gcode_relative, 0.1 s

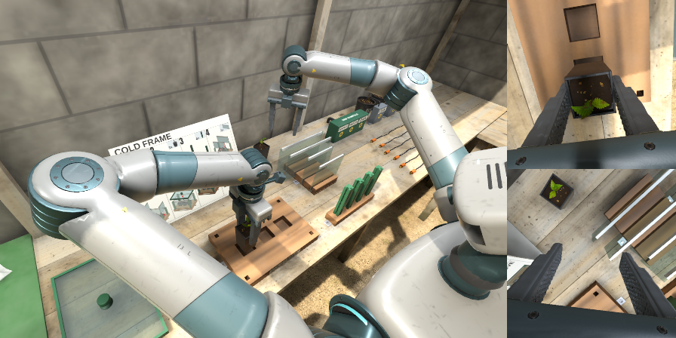R 694 -146 1095, 8 -8 -99, -70 -72 0, 78. L 439 142 963, 0 0 -100, -99 -11 0, 53. Base. Camera 74 390 1612, 62 -42 -67, -51 -86 7

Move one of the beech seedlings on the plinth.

T1 G91 G1 X17.2 Y0.8 Z-14.2 A-0.3 B-0.6 C-3.8 S78.0
T2 G91 G1 X0.0 Y0.0 Z0.0 A0.0 B0.0 C0.0 S48.8
